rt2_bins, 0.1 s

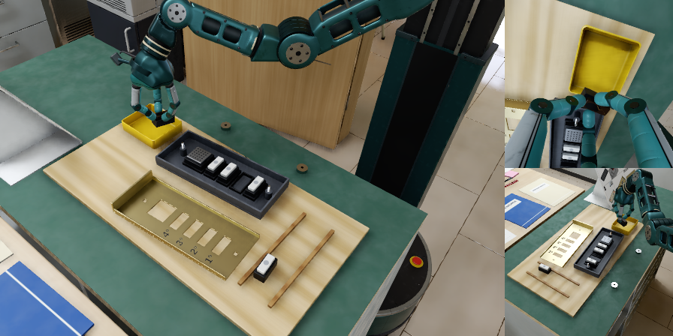R 499 -431 947, 0 0 -100, -97 25 0, 17, tips 0 -14 151, 16 9 153, -16 9 153. Base. Camera 1028 234 1591, -58 -42 -70, -62 78 4

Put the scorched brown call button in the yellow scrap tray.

0 128 119 127 128 128 125 250 128 128 128 128 128 128 128 128 128 128 128 128
